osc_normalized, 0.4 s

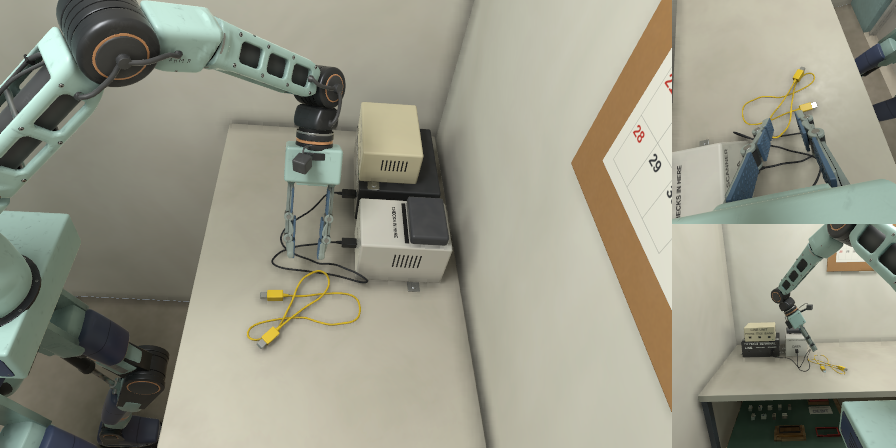R 514 144 967, -3 -52 -86, -100 -3 5, 41. Base. Camera 515 -447 1720, 5 65 -76, 100 0 7

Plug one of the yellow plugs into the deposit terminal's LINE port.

[-0.042, -0.227, -0.077, -0.151, 0.040, -0.449, 0.41, 0.000, 0.000, 0.000]
